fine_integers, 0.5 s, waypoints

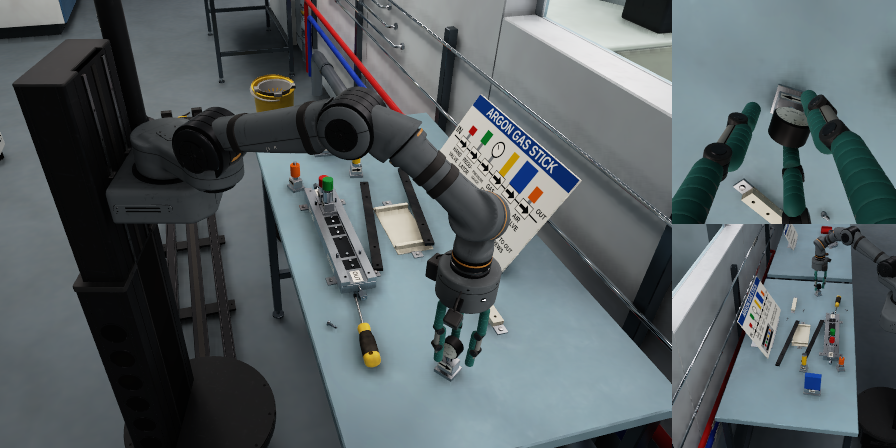R 614 -307 63, 0 -1 -100, -95 -32 0, 48. Base. Camera 404 -993 846, -1 81 -59, 100 1 0
61363,-30707,6275,25473,-18259,35,4791,0,0,0

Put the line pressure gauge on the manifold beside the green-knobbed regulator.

61363,-30707,6076,25549,-18164,53,789,-1,12,2
